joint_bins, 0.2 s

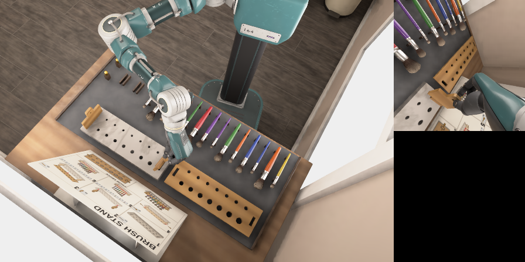R joints 71 48 -69 108 60 -73 -26, 581 -140 137, 39 -42 -82, 34 89 -30, 0, tips 15 38 125, 16 57 126, 6 44 66, -10 41 59, -21 41 53. Torso joints 656. Base. Camera 849 -14 1083, -37 -7 -92, -31 95 6

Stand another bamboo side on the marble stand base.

126 127 127 126 125 131 128 0 128 128 128 128 128 128 128 128 128 128 128 128 128 128 128 128 128 128 128
